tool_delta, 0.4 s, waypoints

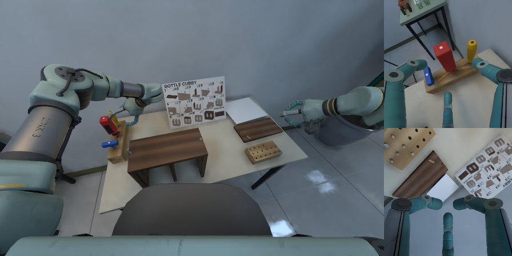R 421 408 428, -35 76 55, -50 -65 58, 22, tips 0 -19 133, 16 9 133, -16 9 133. L -366 455 475, -83 56 -4, -17 -18 97, 89, tips 0 57 147, 44 -26 147, -44 -25 147. Base. Head 0 49. Camera 687, 0 76 66, 100 0 0

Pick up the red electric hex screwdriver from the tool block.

R500500500500500500499t500500500i500500499m500500499 L483489551518526515501t500496500i503499500m498499500 B500500500
